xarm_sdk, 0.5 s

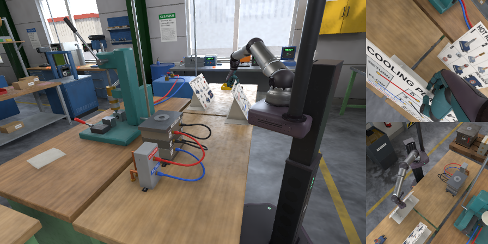R 564 -399 241, -43 -26 -86, 73 46 -50, 6, tips 17 31 106, 18 59 108, 6 43 74, -10 40 66, -21 39 59. Base. Camera -277 968 664, 67 -61 -42, -69 -72 -6
arm.set_servo_cartesian([564.4, -399.0, 240.6, -149.7, -0.3, 121.8])
arm.set_gripper_position(51)
arm.move_thumb(17.1, 30.6, 106.1)
arm.move_index(18.1, 59.4, 108.1)
arm.move_middle(6.2, 43.3, 74.2)
arm.move_ring(-9.8, 40.5, 66.3)
arm.move_little(-21.4, 39.0, 59.3)
base.move(0.0, 0.0, 0.0)

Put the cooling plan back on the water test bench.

arm.set_servo_cartesian([563.2, -399.8, 238.0, -149.7, -0.3, 121.8])
arm.set_gripper_position(1)
arm.move_thumb(17.7, 35.6, 106.2)
arm.move_index(19.6, 51.4, 107.2)
arm.move_middle(6.1, 43.4, 74.4)
arm.move_ring(-9.8, 40.5, 66.4)
arm.move_little(-21.2, 39.0, 59.4)
base.move(0.1, 0.0, 0.0)
